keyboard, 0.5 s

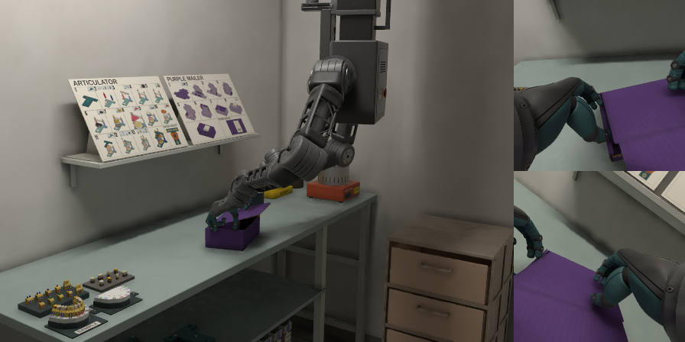R -55 546 2043, -15 99 0, -90 -14 41, 25, tips 15 27 124, 24 67 125, 6 67 125, -10 40 66. L -109 583 1904, 10 92 39, 99 -4 -15, 52, tips 14 -13 124, 24 -80 125, 6 -80 126, -10 -41 66. Base. Camera 671, 0 20 98, 100 0 0

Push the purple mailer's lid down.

R> thumb -1 0 0 L> d2 f14
